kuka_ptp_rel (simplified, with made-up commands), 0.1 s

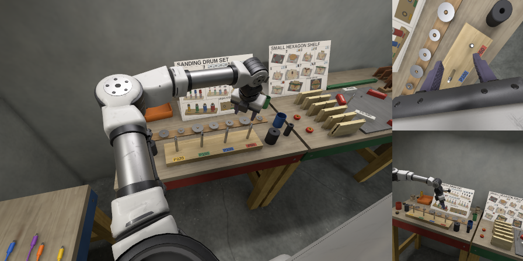R joints -4 105 92 98 89 73 -39, 651 -425 181, 21 -24 -95, -83 -56 -4, 58. Torso joints 675. Base. Head -24 46. Camera 244 -32 628, 64 -28 -71, -40 -92 0

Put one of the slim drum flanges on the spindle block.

PTP_REL {A1 1.78, A2 -0.88, A3 2.20, A4 -3.16, A5 2.56, A6 -0.44, A7 -6.35}
